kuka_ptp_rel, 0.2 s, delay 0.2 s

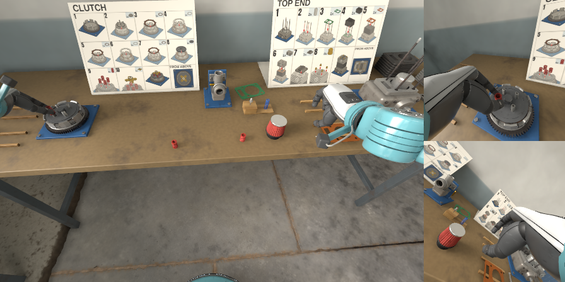R joints 72 75 -79 136 11 -67 83, 516 -301 942, 44 -7 -90, 90 -7 44, 21, tips 15 21 125, 16 72 125, 7 43 74. L joints 53 59 -40 76 51 -46 69, 649 475 879, 38 -39 -84, -71 -71 1, 5, tips 15 -32 124, 16 -58 126, 7 -45 63. Torso joints 254. Base. Camera 164 -5 1301, 61 -4 -79, -7 -100 0

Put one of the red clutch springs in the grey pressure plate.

R: GRIP(21.0)
L: PTP_REL {A1 -0.25, A2 -0.47, A3 -0.09, A4 -0.75, A5 -0.18, A6 0.65, A7 -0.24}
L: GRIP(0.3)
